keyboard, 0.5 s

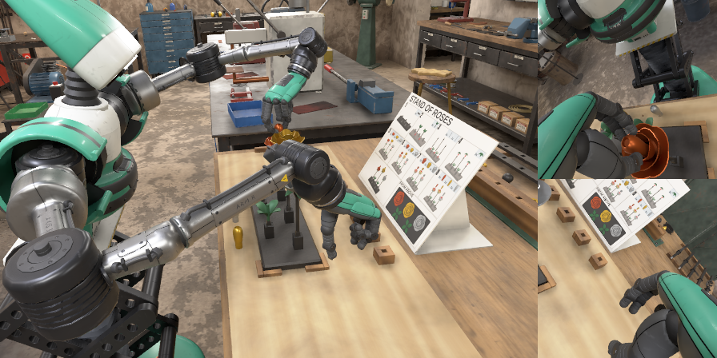R 117 433 611, 1 100 0, 84 -1 54, 43, tips 15 18 125, 24 76 126, 6 76 125, -10 41 66, -21 39 60. L 11 354 1025, 1 100 0, 80 -1 61, 21, tips 15 -29 124, 24 -64 125, 5 -64 125, -10 -43 56, -22 -41 51. Base. Camera 598, -2 44 90, 100 4 0

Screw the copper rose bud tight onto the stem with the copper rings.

R> x1 L> d1 q54 z7 thumb 0 2 0 index 0 -3 0 middle 1 -3 0 ring 0 1 4 little 0 1 4
